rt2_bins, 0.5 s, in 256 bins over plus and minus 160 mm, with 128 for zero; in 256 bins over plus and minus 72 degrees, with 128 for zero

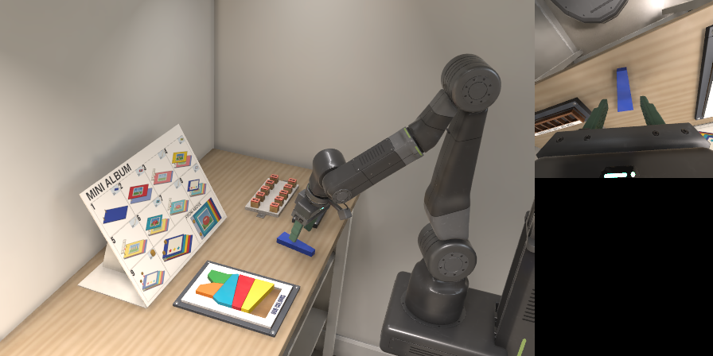R 425 27 56, 28 -9 -95, 31 95 0, 57. Base. Camera 111 1247 906, 28 -83 -48, -94 -35 5

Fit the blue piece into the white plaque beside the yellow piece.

0 135 126 100 128 128 127 122 128 128 128
